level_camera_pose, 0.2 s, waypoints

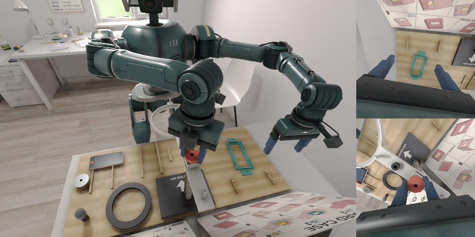R 41 354 255, 0 100 0, 89 0 -46, 36. L 347 436 339, 0 100 1, -100 0 -9, 96. Base. Camera 659, 1 67 74, 100 -1 0
R510588314500600500589500454036 L587609335500600501400500491096 B500500500

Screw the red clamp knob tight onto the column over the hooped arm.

R510588314500600500557500418026
